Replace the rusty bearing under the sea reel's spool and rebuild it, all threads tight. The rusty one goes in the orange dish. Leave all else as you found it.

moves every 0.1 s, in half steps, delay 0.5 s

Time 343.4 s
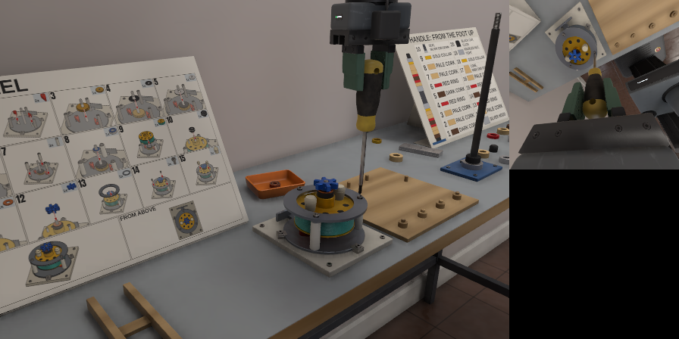C522 R540533415501600494591501542031e617458392

R504504506500590500500
R504502506498610499500
R507502505500616500500
R508502501500616500500
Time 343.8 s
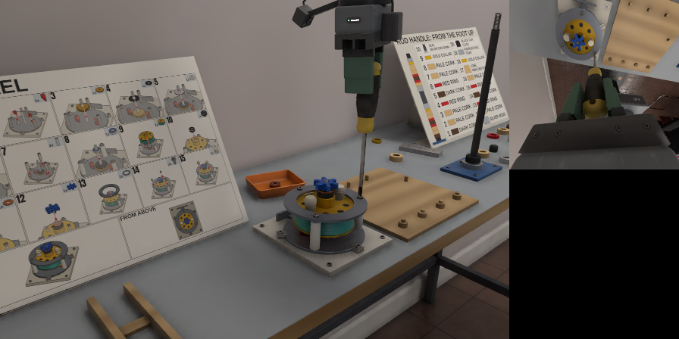C522 R539535414505600496550501587031e614459392

R508502501500614500500
R507502499498614499500
R505502498498614499500
R506502496500614500500
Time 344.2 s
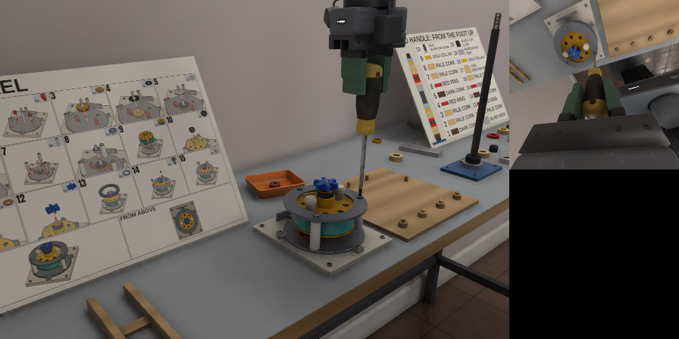C522 R540535415501600493592502539031e615459392

R505502493500614500500
R503502493500614500500
R500502494498614499500
R500502494498616499500
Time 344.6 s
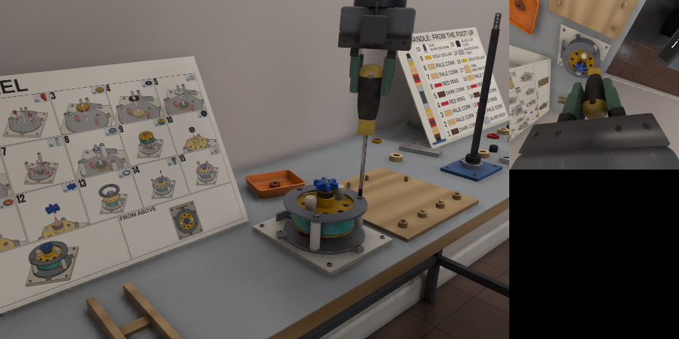C522 R542535415495600495584502446031e620457391

R499502493500618500500
R499502493500618500500
R496502494499610502500
R497502497499570502500
